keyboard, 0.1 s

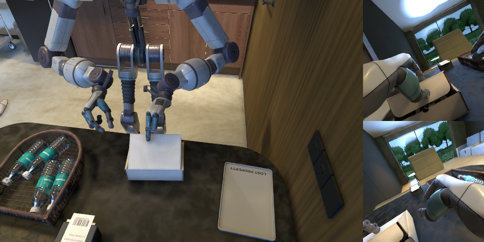R -318 749 737, 55 52 -65, -69 -15 -71, 10, tips 21 37 153, 23 79 155, 9 54 93. L -132 773 705, -20 79 -58, 6 60 80, 15, tips 22 -31 153, 24 -78 154, 9 -54 86. Base. Camera 910, 0 70 72, 100 0 0

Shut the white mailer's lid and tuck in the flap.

R> a9 r6 w1 i1 q2 j2 L> f6 w2 k3 q2 l1 x3
